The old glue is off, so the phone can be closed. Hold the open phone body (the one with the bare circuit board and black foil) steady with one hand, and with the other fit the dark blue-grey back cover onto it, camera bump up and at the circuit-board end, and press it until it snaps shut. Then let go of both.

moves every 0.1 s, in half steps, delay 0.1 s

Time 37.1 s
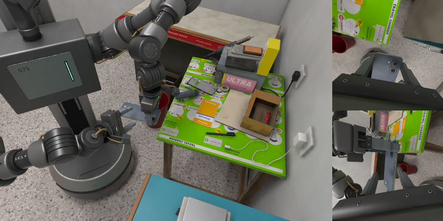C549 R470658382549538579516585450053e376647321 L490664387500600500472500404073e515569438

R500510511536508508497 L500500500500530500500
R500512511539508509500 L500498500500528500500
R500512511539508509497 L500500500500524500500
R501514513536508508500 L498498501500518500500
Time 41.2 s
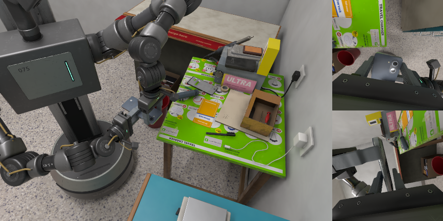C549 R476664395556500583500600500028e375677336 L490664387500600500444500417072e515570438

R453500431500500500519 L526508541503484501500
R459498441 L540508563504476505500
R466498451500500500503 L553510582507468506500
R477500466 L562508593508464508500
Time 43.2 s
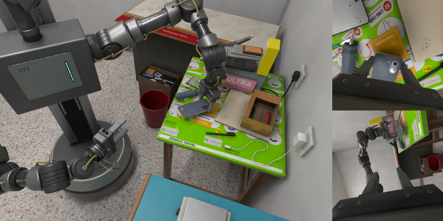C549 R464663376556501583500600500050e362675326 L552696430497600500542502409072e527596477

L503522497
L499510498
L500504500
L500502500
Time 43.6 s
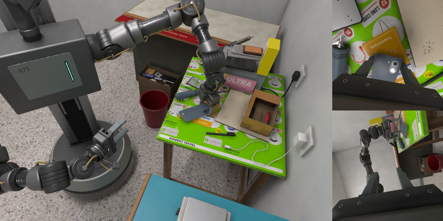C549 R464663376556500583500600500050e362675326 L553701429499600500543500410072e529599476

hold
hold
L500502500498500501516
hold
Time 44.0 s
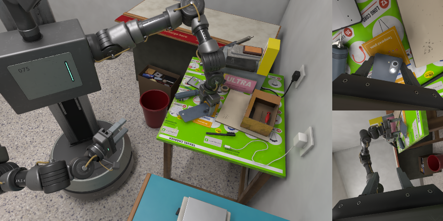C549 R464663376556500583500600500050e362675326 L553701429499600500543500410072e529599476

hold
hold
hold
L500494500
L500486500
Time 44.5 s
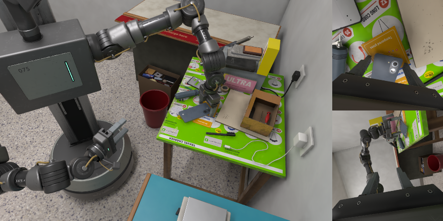C549 R464664376556500583500600500050e362675326 L553702429499600499543500410088e529599476

L498472501
L496460500
L492444501
L490434502
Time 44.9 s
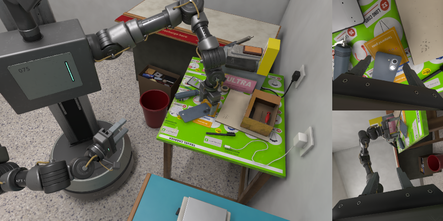C549 R464663376556500583500600500050e362675326 L553697429499600499543499410088e528597477

L490432502
L490440502
L490454502
L494470501
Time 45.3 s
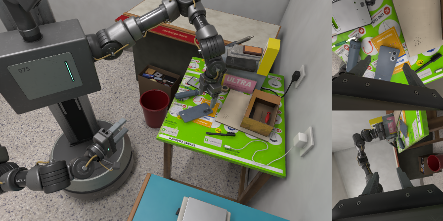C549 R464663376556500583500600500050e362675326 L551684430499600499543499410088e524589480

L496484502
L498494501
hold
hold
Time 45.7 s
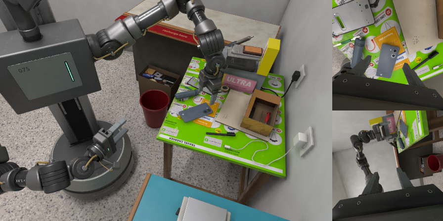C549 R464663376556500583500600500050e362675326 L550680430499600499543500410088e523587480

hold
hold
hold
hold
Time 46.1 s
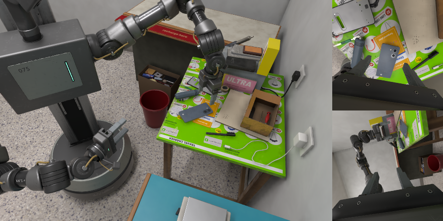C549 R464663376556500583500600500050e362675326 L550680430499600499543500410088e523587480

hold
hold
hold
hold
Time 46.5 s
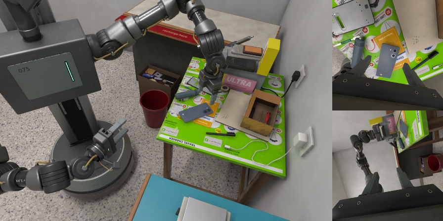C549 R464663376556500583500600500050e362675326 L550680430499600499543500410088e523587480

done
